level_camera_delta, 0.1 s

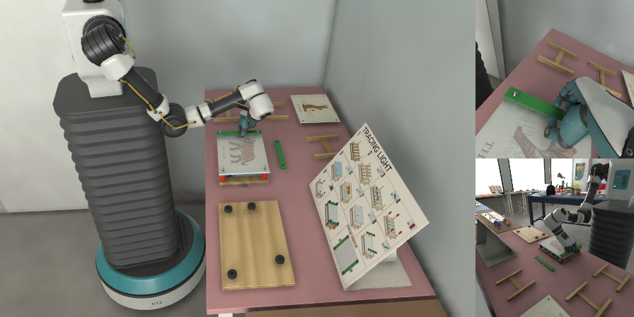R 14 847 1224, -27 96 -2, -6 0 100, 9, tips 18 30 107, 18 63 108, 6 45 65, -10 42 57, -22 41 52. Base. Camera 906, 0 62 78, 100 -1 0

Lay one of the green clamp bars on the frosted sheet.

R499504500500500500491t500503498i500496499m500500500r500500500l500500500 B500500500
